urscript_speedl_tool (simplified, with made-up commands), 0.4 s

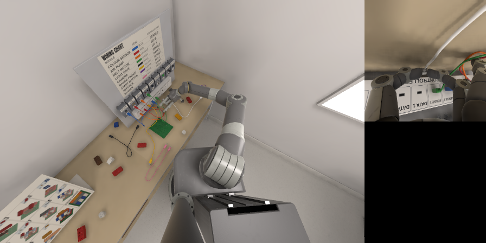R -153 896 699, -69 71 11, -29 -13 -95, 9, tips 0 -19 158, 30 113 166, 0 13 161, -30 109 168. Base. Head -4 62. Camera 923, 0 88 47, 100 0 0

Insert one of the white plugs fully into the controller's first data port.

speedl(in_tool([0.030, 0.035, -0.105, 0.00, 0.00, 0.00]), a=5)
rq_move(255)
set_thumb([0.000, 0.005, -0.004])
set_index([0.000, -0.023, 0.014])
set_middle([0.000, -0.008, -0.007])
set_ring([0.000, -0.020, 0.012])
set_base([0.000, 0.000, 0.000])
set_head([0.00, 0.00])
